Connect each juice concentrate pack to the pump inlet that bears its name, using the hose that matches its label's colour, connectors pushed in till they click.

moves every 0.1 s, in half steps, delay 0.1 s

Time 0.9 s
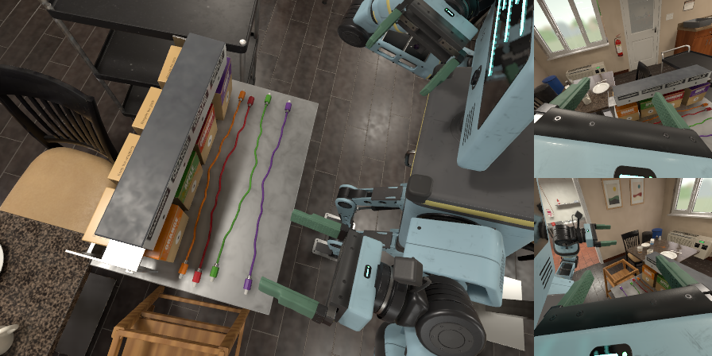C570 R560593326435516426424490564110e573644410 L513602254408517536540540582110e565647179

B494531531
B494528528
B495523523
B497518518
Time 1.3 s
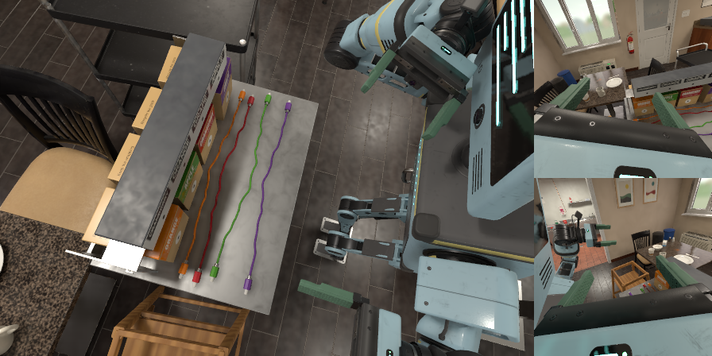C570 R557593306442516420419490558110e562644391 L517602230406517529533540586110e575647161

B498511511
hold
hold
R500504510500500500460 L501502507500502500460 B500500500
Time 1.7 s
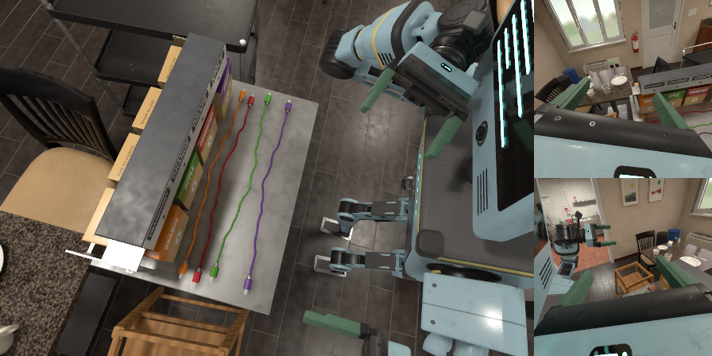C570 R557593302443516419418490556110e560644386 L518602226405517527532540586110e577647157

R493520523502502499460 L491528512501508494460
R486542541503502495460 L482558519500518487460
R479566570504504492460 L473586537501528482460
R473582592505506491469 L468606550501536479469
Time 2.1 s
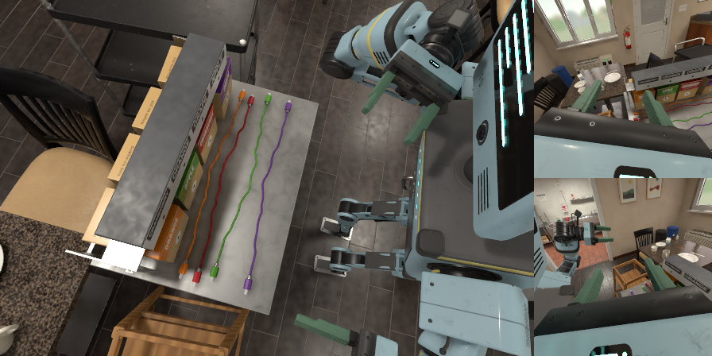C570 R555600309443519420418491557066e562649390 L515611228409523536542537583066e572655160

R472588598508506491500 L468614553502538476500
R473588595508506491500 L470616549502538473500
R474588594507506489500e577594549 L470616546502536476500
R474588597507506489500e582588540 L467614546502534476500
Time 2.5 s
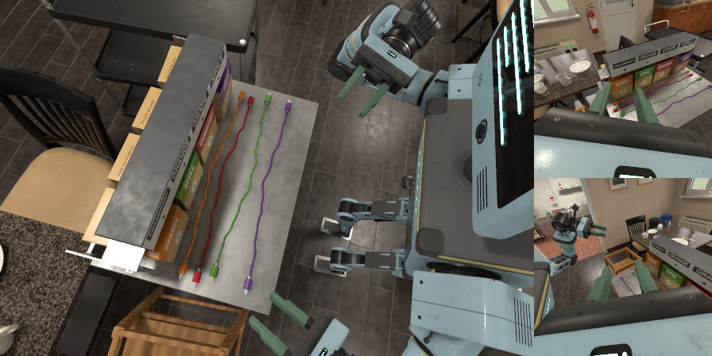C570 R548621332440527424421494560042e579675407 L507639241431538562572524565042e567683171

R472588598507506489500e587578536 L465614543503522475500
R472590598507506489500e589570529 L461612541504506476500
R472590598507506489500e586560522 L457610536504488479500
R471588596508508491500e581550516 L452606530505472481500
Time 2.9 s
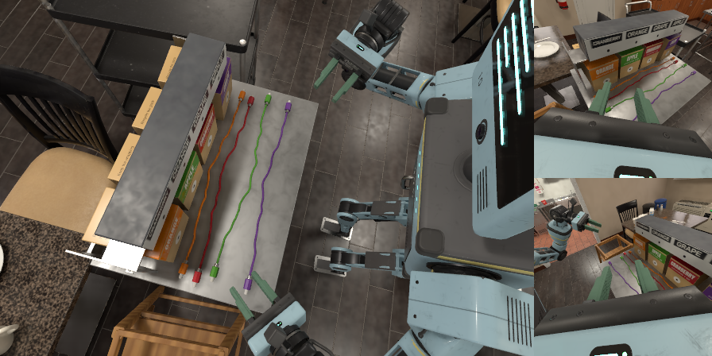C570 R543638351440534428422497563042e594688413 L500660249444546568580511559042e569692176

R471588596507510489500e574540510 L453596524505460483500e506548541
R468590596507516489500e571534506 L455580517503452488500e500546548
R463592592506528488500e566532499 L459568512501448489500
R458590586503540488500e559530494 L464556506501448492500
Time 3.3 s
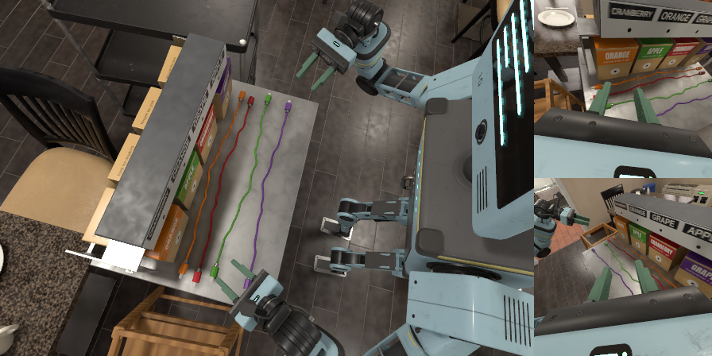C570 R535660374435543438431500572042e614700415 L489682254430552548556499583042e570704188

R455582573501548489500e547530489 L468546502499446493500
R459572558503552490500e532528485 L472540499501448494500
R470552539502544493500e518522484 L477528500500458497500
R479532524501534494500 L484518502500468497500e472478497
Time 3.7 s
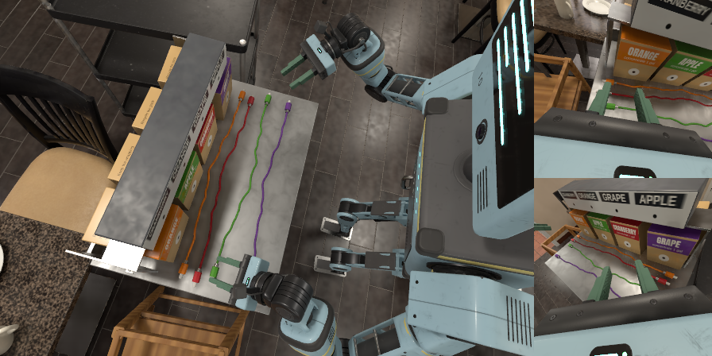C570 R527676387421550463459503591042e622706412 L483691255420556521524497597042e567710200

R482524519499528496500 L488514504499474498500e451420434
R482524516500526497500 L488518497499474498500e439386416
R484524515500528497500 L489520493500474497500e439384438
R485522517499528498500 L491518492500474497500e445400469
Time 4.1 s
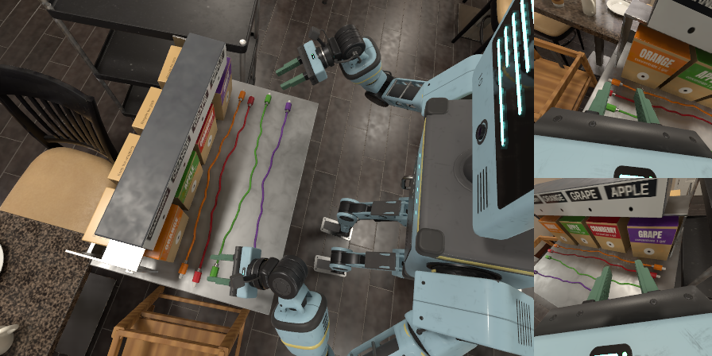C570 R524681391417551478477503597042e622708410 L480694255418556507506497600042e559696189

R487524515498528497500 L491516492499474496500e452422494
R484524515499528496500 L491516495499472496500e456444512
R481530518499538496500 L486522495499464496500e453460534
R476534521499546496500 L485528497499456496500e451476554
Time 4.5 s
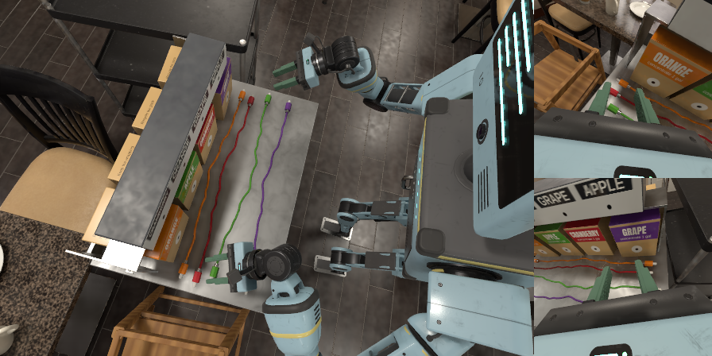C570 R520687395416554500503505600042e620712404 L478699254420559486481497598042e545677189

R481530518499542496500 L487522500500460497500e461490554
R486520511500534497500e482494504 L492516499500468497500e473500544
R488512504500528497500e495452562 L494512499499474498500e481502538
R488514504500526497500e501408608 L494512499499476498500e483500536
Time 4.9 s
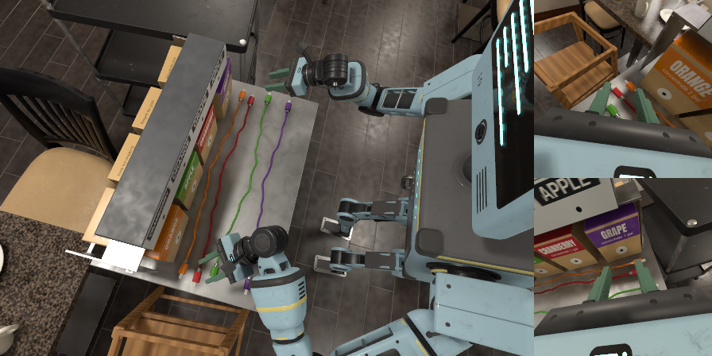C570 R516692397420556522530504595042e616709406 L475703253427560466456498590042e539676199

R489516506499524498500e494384612 L494514499500476497500e482494535
R492520509498524497500e481384589 L494516499500476497500e482492535
R494518512498526497500e470398559 L494514499499476498500e482492535
R494516512498526497500e465420533 L494512499499476498500e484492535
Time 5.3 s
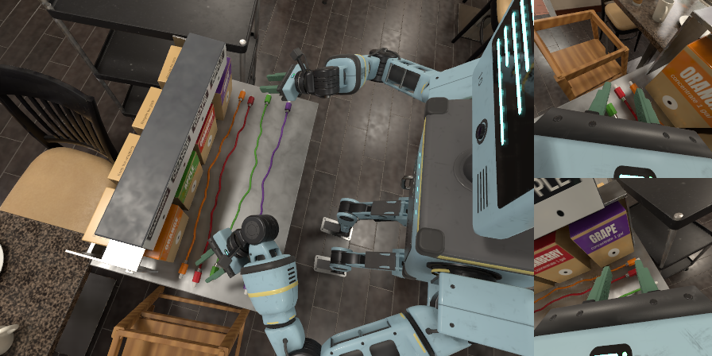C570 R514695399426557536546504589042e614691422 L474706253435561455442499582042e536675204

R490522510498532497500e450436511 L494512499499476498500e486490534
R487528510496542495500e431452490 L496512501499478498500e485486532
R485530510498550494500e421474470 L496508501499484498500e489488521
R483530508498554494500e420492456 L497504500e495494509
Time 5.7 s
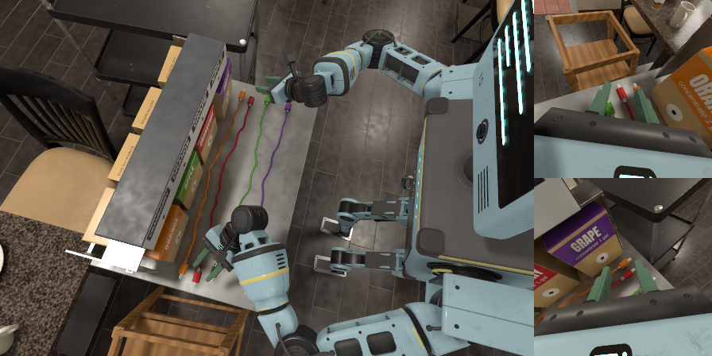C570 R511701402443560557572503569042e599676423 L473708253445561443428500570042e532672213

R485530507498554494500e422492449
R488532504498554494500e427486448
R490524503499548496500e439482454
R491518502500534497500e456484466
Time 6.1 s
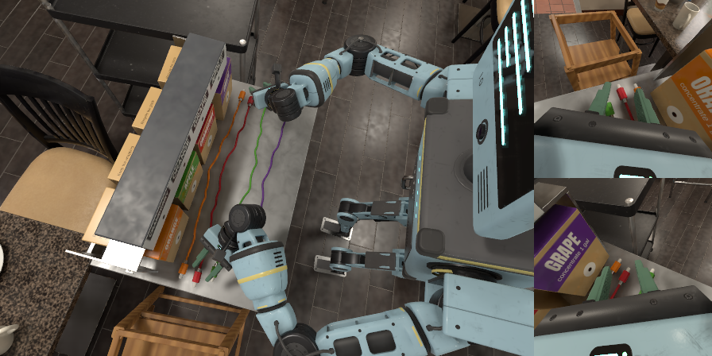C570 R509707403471562573593501536042e583673413 L473708253445561443428500569042e532672213

R496510501499520498500e475488481
Re491494495
hold
hold
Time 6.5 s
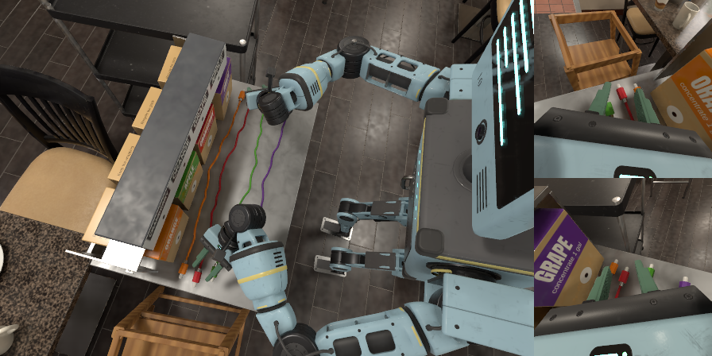C570 R508709403479562575596500527042e580671410 L473708253445561443428500570042e532672213

hold
hold
R486514508501500502490e493494495 L484514502500498500500e496492511
R471532518503500500500e486486488 L462530504500496500500e490486526
R454550529503502500500e476482479 L439546507500492500500e483480546
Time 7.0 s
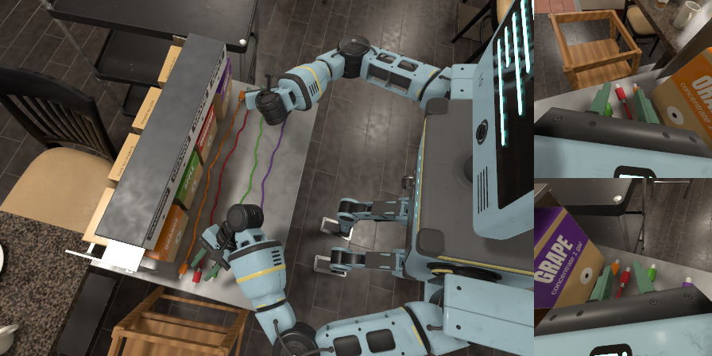C570 R505712405478561576596500527032e578670409 L469711253446561442427500568042e531671216

R445560533e468482469 L429558507498490501500e482480562
R453548527e471482469 L441546506500492503500e487482558
R471528518501500502500e480486478 L462526504e492486539
R488512507e489492489 L484510502e496492518
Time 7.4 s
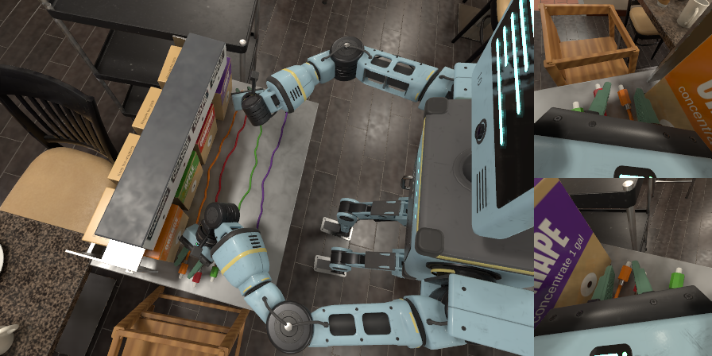C570 R495722411479560577597500526032e572667403 L457721255449560439423500564042e528667227

L496504501
hold
hold
hold
R500504500500502500500 L498504501
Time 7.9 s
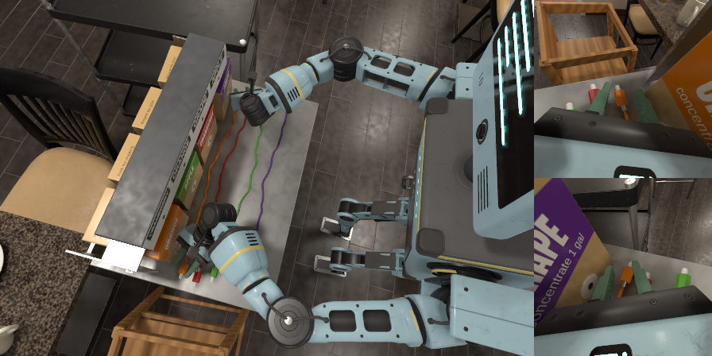C570 R495722411479560577597500526032e572666403 L456721255449560439424500564042e528667228

R497510500499504498500 L497510502500502500500
R496512498e491498489 L497512502500504500500e498498504
R499510498500502500500e494496492 L498512501e497494502
R500510500e496498495 L498510501e498496504
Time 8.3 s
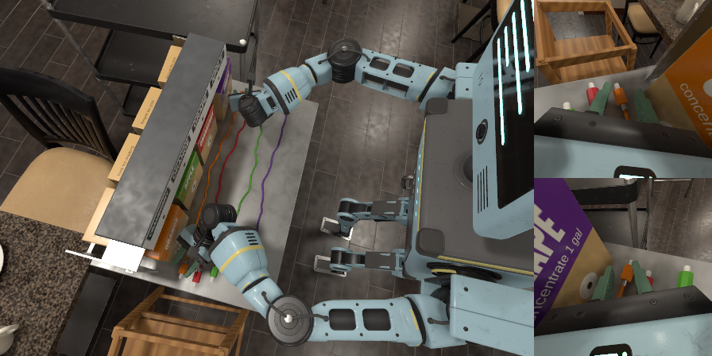C570 R495724411481560577597500524032e571666401 L455724255448560440425500566042e527667229

R500512500e496500495 L500510500e499500506
R498510501e498500497 L500510500e501500504
R500510500 L500512500
R502512499 L500512500
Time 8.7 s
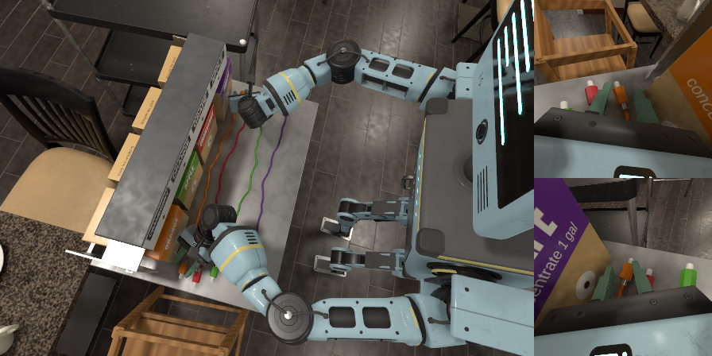C570 R495727411481560577597500524032e570667400 L455726255448560440425500566042e527667230

R499512498 L500510500
R500512500 L500512500
R500512500 L500512500
R500512500 L500512500
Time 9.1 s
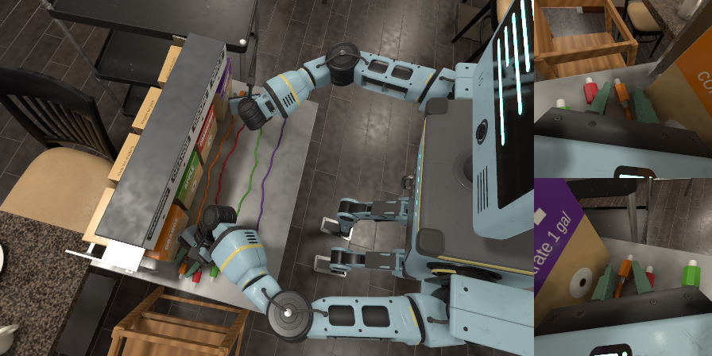C570 R495729411481560578597500524032e570668399 L455729255448560440425500566042e528668230

R500510500 L500510500
hold
hold
R500508500500500500468 L500502500500500500460
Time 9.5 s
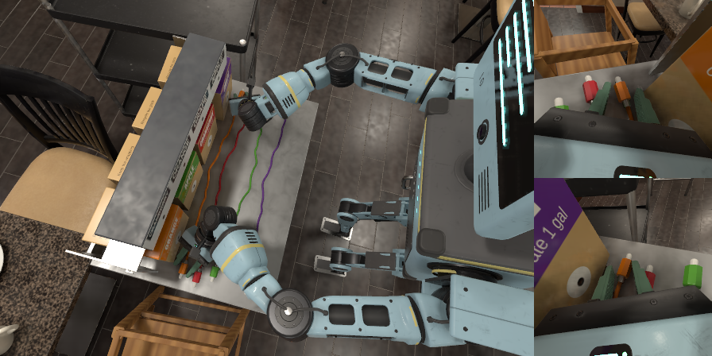C570 R495730411481560578597500524032e570668399 L455729255447560440425500566042e528669231

L500502500500500500460
L500502500499500498461
hold
hold
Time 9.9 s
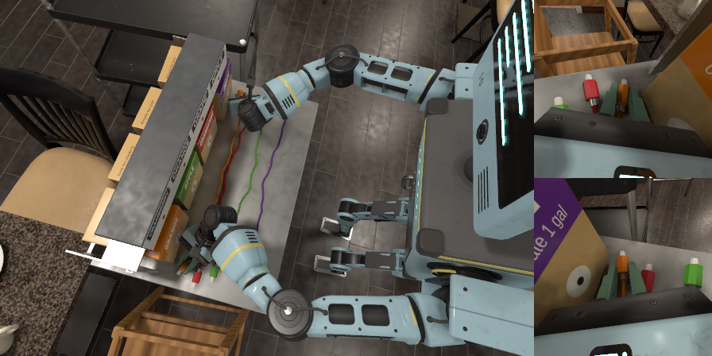C570 R495730411481560578597500524021e570669398 L455729255447560440425500566021e528669231

hold
R507478499 L507478499
R516450495 L517448499
R527414486500496500500e513438543 L533414500501506502500e489436453
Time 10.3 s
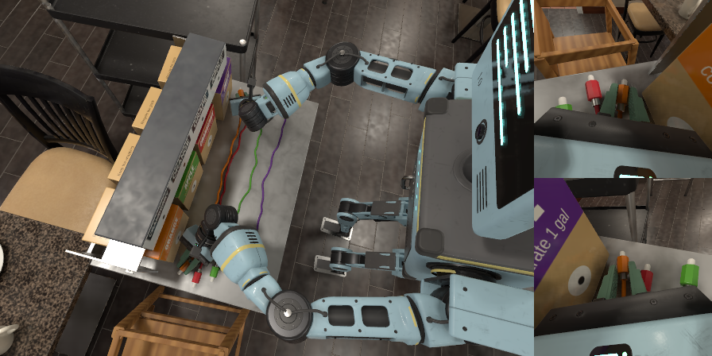C570 R495727410481560578597500524021e570668400 L457726255447560440425500566020e528668230

R543400477500490500500e519424551 L550400502500512500500e491420443
R551396468500482500500e530422555 L563398506500518500500e497412441
R555404460499476498500e534422550 L570406514499526498500e506424442
R556410448500470497500e535430541 L572420520499536498500e512442440
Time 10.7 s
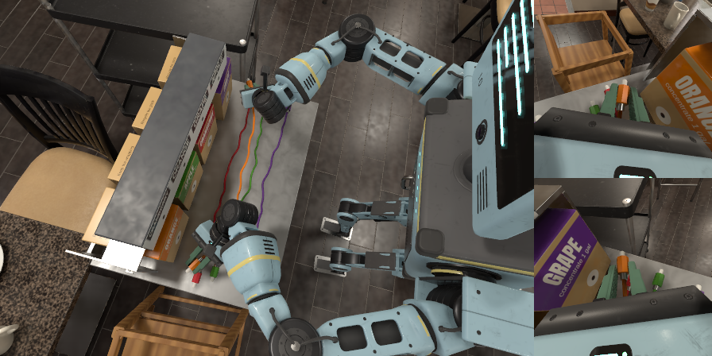C570 R506704403470560574593501537021e577649413 L470704257439560448435499576020e527649215

R552418434502464499500e532444531 L567440524502544499500e516458439
R533432413500460500500 L548474526500550500500e516476449
R513442396500460500500 L527506527500552500500e517492454
R488460385502464499500 L507536528502552499500e517508456
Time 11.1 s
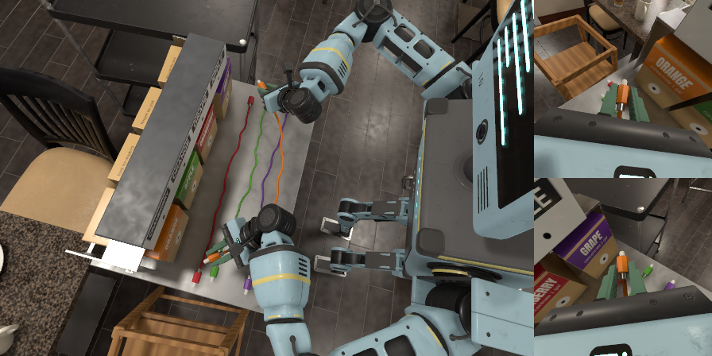C570 R514689385451560563579500562020e580640415 L481697263425560473466500594020e530643204

R473470381502468499500 L491552527502554499500e518518458
R466480379499468498500 L481568528500554500500e516526465
R465478380498468501500 L469568532500552500500e513528472
R466482382500468500500 L446568538500548500500e505534491
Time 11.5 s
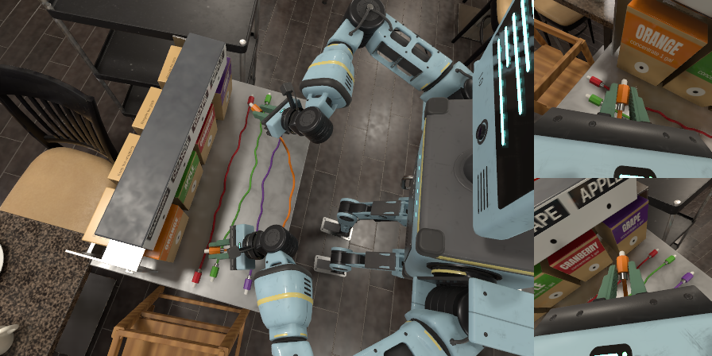C570 R508684363439561551564500577020e572637406 L478708268420560500499500600020e533646198

R465480380500468500500 L424562536502538499500e497532510
R462482380500468500500 L433542527503524500500e492520519
R457482384498468501500 L451520515501510502500
R445486394498470501500 L475506507
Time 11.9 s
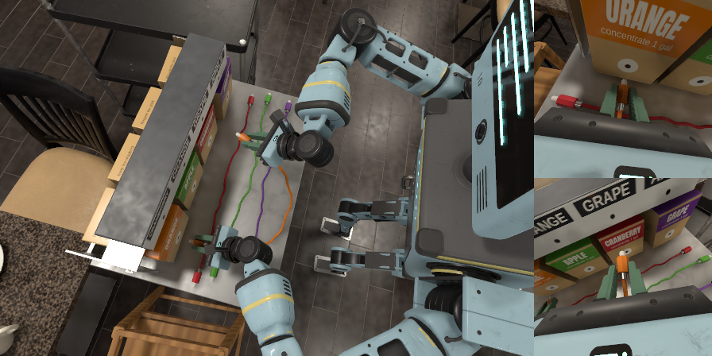C570 R499679333428561533542500591020e562635388 L463720275422560518523500597020e532653200

R426490408498474501500
R405500430500480500500e479506435
R396506452501484502500e483512440
R416506474500488503500e488512456
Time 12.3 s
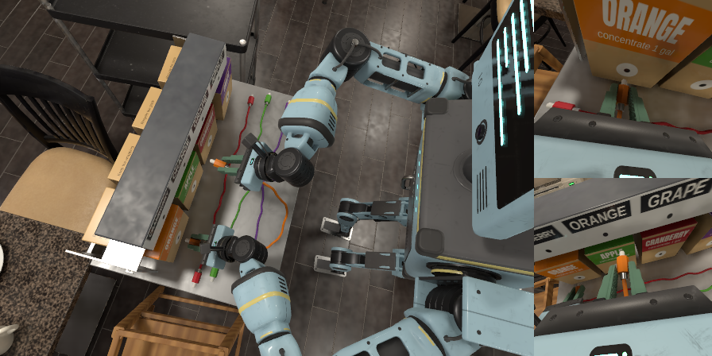C570 R480679317424561522527499596020e557636373 L462719275422560519523500597020e532653201

R447504488
R475502497
R491502502
hold
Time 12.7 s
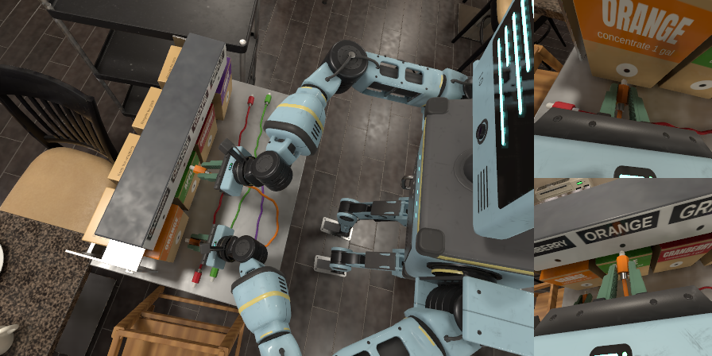C570 R473679315422560520525500597020e556637369 L462719275422560518523500597020e532653201

R500500503500500500500
hold
hold
hold
R494504505 L488500504499500498500
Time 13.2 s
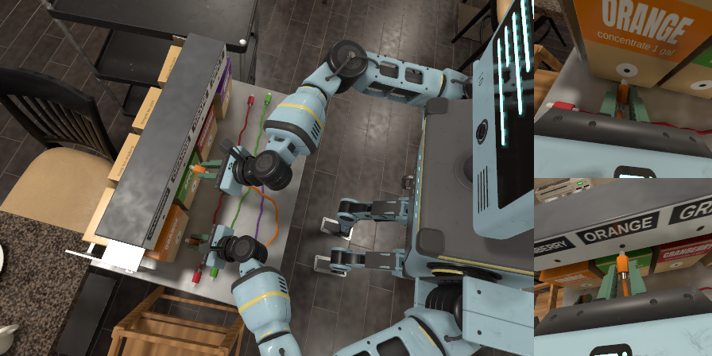C570 R473679315422560520524500597020e556637370 L462719275422560518523500597020e532653201

R489508509 L478500507
R486508508 L476500508
R487502505 L484500505
R487500503 L488500504
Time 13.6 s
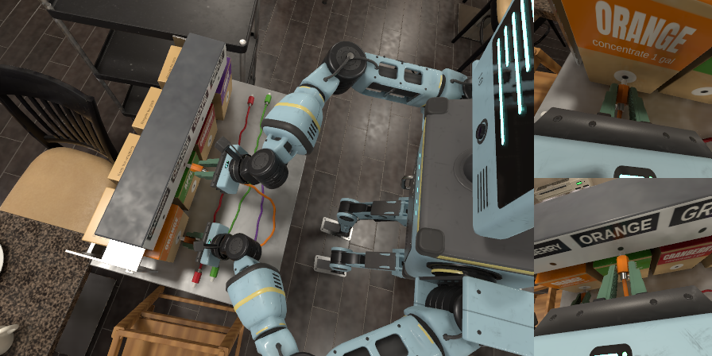C570 R470681317422560520525500597020e556638369 L458719277422560518523500597020e531653204

R488500501 L487500503
R487500503 L487502503
R485500504 L487502503
R488500504500500503500 L488500501500500500500
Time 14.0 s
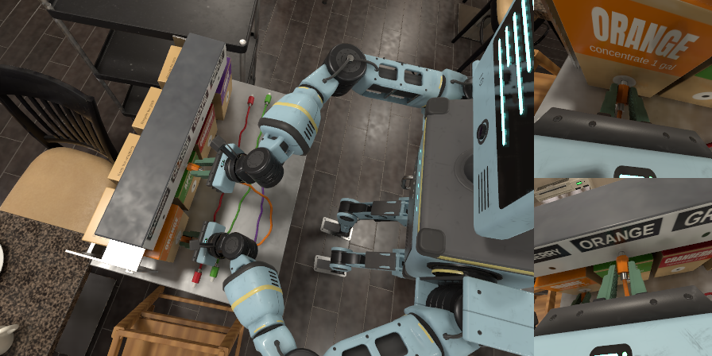C570 R468681317423560520525500597020e556639368 L456720277423561518523500597020e530653205

R490500503 L491500502
hold
hold
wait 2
L491500502
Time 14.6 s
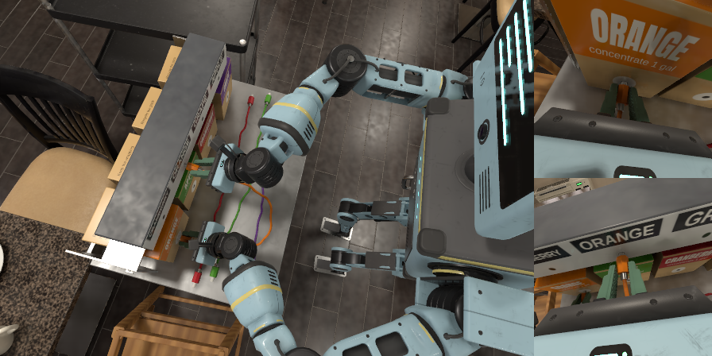C570 R468681317422560520525500597020e556639368 L456720277423561518523500597020e530653205

hold
hold
L496500501500500500510
L496500501500500500505
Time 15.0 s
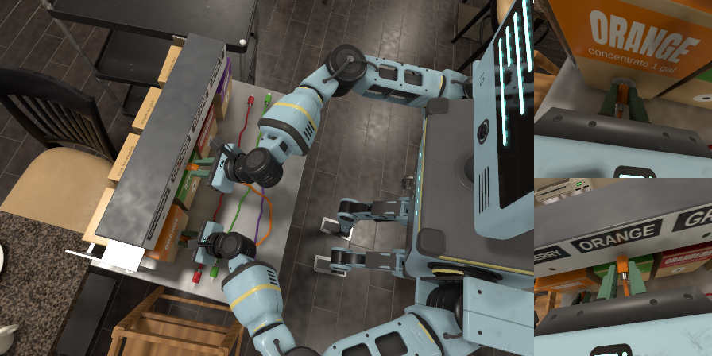C570 R468681317422560520525500597020e556639368 L455720277423561518523500597020e530653206

hold
L506502498
R496500501 L512502496
L509502495
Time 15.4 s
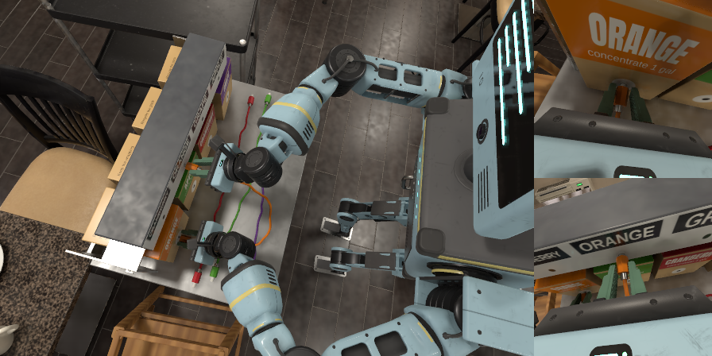C570 R467681318422560520525500597020e556639368 L456719277423561518523500597025e530653205

hold
L500500500
L498500501500500500475
hold
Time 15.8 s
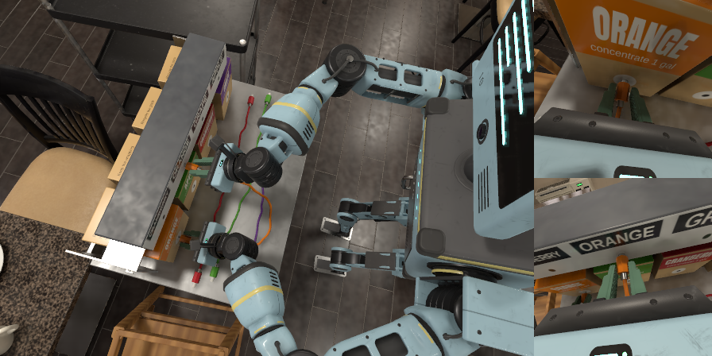C570 R467681318422560520525500597020e556639368 L457720277423561518523500597025e530653204

hold
hold
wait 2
R488500501 L490500503501500502500
R481500505 L479502506e496498511
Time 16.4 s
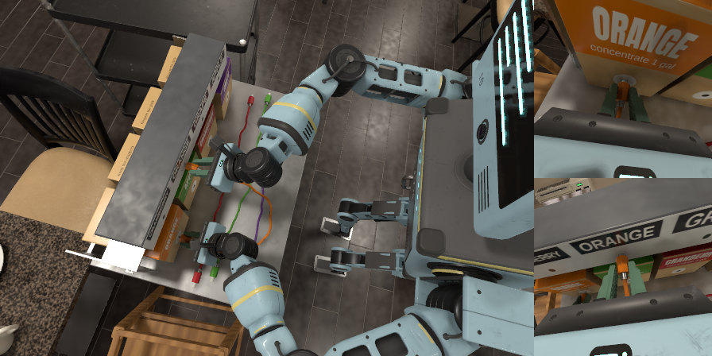C570 R467681318422560520525500597020e556639368 L457719277423561518523500597020e530653205

R472500507 L471502508501502504500e494498515
R466502509501498504500 L466502509
R468502507
L469502506
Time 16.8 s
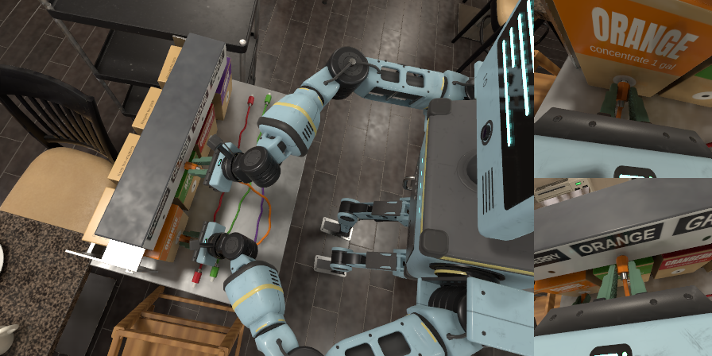C570 R466680318422560520525499597020e556640367 L456719277423561518523500597020e530653206

hold
hold
hold
L471502505503500508500
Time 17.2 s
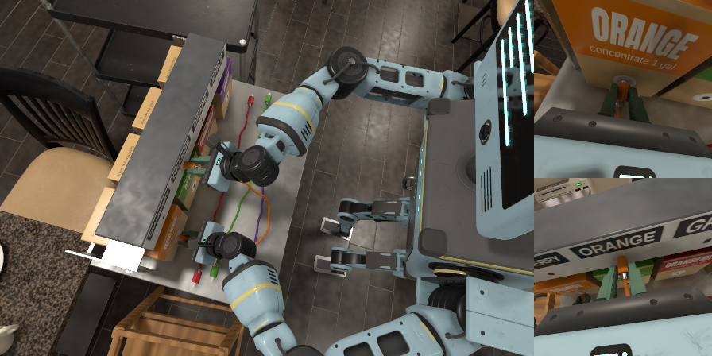C570 R465680318422560520525499597020e556640367 L455720277423561518523500597020e530653206

L468502507503500510500
L469502506503500510500
hold
hold
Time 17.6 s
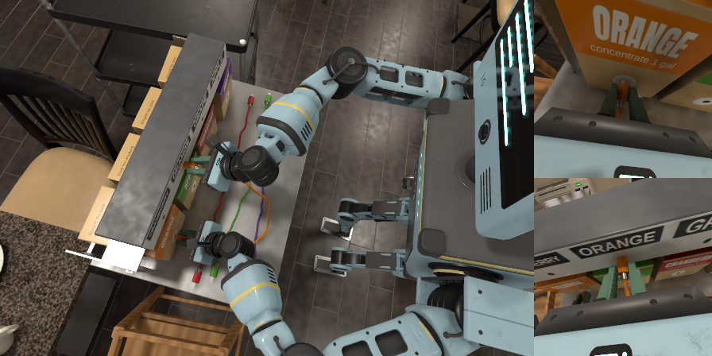C570 R465680318422560520525500597020e556640367 L453720278421558519523500597020e529654207

L484502502
hold
L475502504
L468502505
